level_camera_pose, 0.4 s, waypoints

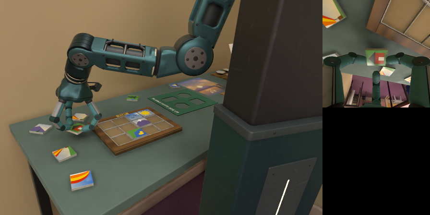R -242 344 572, -10 98 -18, 54 -10 -84, 41, tips 0 -34 139, 29 17 138, -17 10 132. Base. Camera 376, 2 42 91, 100 -4 0
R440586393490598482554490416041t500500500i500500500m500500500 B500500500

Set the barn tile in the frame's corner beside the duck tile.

R460581389487598486530490405027t500510495i488492493m501500500
